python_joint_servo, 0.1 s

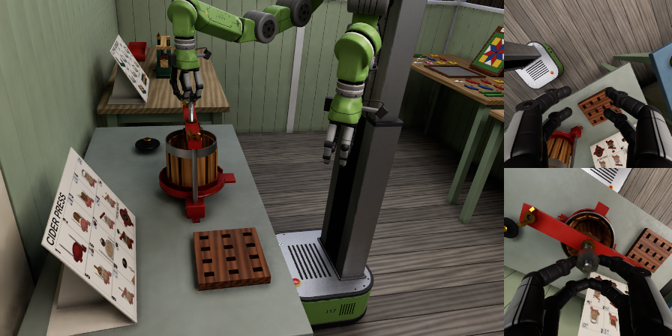R joints -32 56 7 45 127 139 39, 599 125 363, 0 0 -100, -50 87 0, 25, tips 18 -20 145, 18 21 146, -18 6 140, -18 -4 140. L joints 62 -29 96 49 114 155 -70, 260 534 356, 0 0 -100, 54 84 0, 49, tips 19 33 147, 18 -32 147, -18 -33 147, -18 33 147. Torso joints 843. Base. Camera 648 1308 765, -20 -85 -48, -98 20 6
right.servo_j([-0.555, 0.984, 0.121, 0.792, 2.215, 2.427, 0.677])
right.gripper.move(0.025)
right.move_thumb(0.018, -0.020, 0.145)
right.move_index(0.018, 0.021, 0.146)
right.move_middle(-0.018, 0.006, 0.140)
right.move_ring(-0.018, -0.004, 0.140)
left.servo_j([1.087, -0.508, 1.673, 0.853, 1.995, 2.702, -1.230])
left.gripper.move(0.049)
left.move_thumb(0.019, 0.033, 0.147)
left.move_index(0.018, -0.032, 0.147)
left.move_middle(-0.018, -0.033, 0.147)
left.move_ring(-0.018, 0.033, 0.147)
torso.move(0.843)
base.move(0.000, 0.000, 0.000)

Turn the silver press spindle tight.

right.servo_j([-0.543, 0.991, 0.080, 0.845, 2.185, 2.464, 1.168])
right.gripper.move(0.010)
right.move_thumb(0.018, 0.011, 0.128)
right.move_index(0.018, -0.024, 0.118)
right.move_middle(-0.018, -0.020, 0.122)
right.move_ring(-0.018, 0.021, 0.122)
left.servo_j([1.088, -0.506, 1.672, 0.853, 1.996, 2.701, -1.230])
left.gripper.move(0.050)
left.move_index(0.018, -0.033, 0.146)
